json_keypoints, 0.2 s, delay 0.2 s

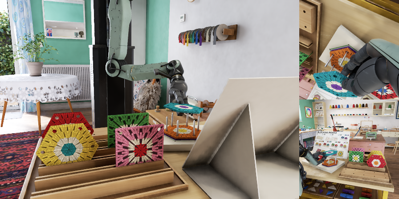R 522 41 120, 90 -43 1, 1 -1 -100, 1, tips 19 45 149, 32 64 150, 8 66 150, -13 51 67. Camera 1164 -453 304, -85 48 -20, 49 87 2
{"arm": {"points": [413.7, 92.7, 118.5, 522.1, 41.6, 130.3, 522.3, 41.4, 109.2], "thumb": [19.0, 44.8, 148.7], "index": [31.6, 64.1, 150.4], "middle": [8.5, 66.1, 149.5], "ring": [-13.4, 51.5, 67.0]}}

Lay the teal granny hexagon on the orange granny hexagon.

{"arm": {"points": [413.8, 92.7, 106.3, 522.5, 41.9, 116.2, 522.5, 41.9, 96.2], "thumb": [21.2, 58.3, 144.2], "index": [29.5, 57.7, 147.7], "middle": [7.7, 61.5, 147.2], "ring": [-13.3, 50.6, 67.6]}}
